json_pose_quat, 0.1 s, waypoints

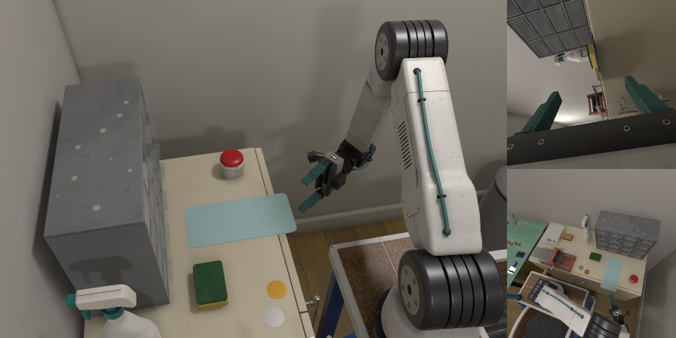R 354 -423 17, 82 57 0, 0 0 -100, 98. Camera 615 264 903, -12 -66 -74, -98 19 0
{"arm": {"position": [0.354, -0.423, 0.017], "rotation": [0.628, -0.627, 0.325, -0.327], "gripper": 0.098}}

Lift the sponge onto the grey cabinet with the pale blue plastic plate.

{"arm": {"position": [0.375, -0.429, 0.006], "rotation": [0.629, -0.628, 0.323, -0.325], "gripper": 0.072}}
